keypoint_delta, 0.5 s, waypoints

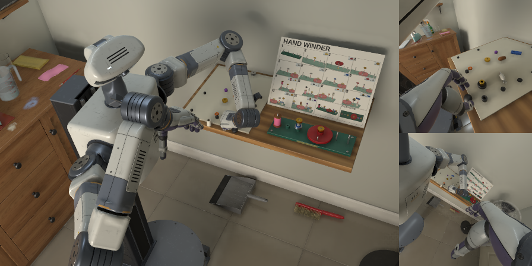R -127 728 722, -1 100 0, 53 0 85, 96, tips 15 -12 123, 21 106 124, 4 106 125, -13 107 122, -28 104 102. L 47 1142 1207, 19 90 40, 84 6 -54, 34, tips 15 -22 124, 23 -71 125, 7 -71 125, -10 -41 65, -22 -40 59. Base. Camera 1186, -6 70 71, 100 9 0

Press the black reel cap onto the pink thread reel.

R500500500 L493507496505499498508498503i500500500m500500500r500500501l501500500 B500500500
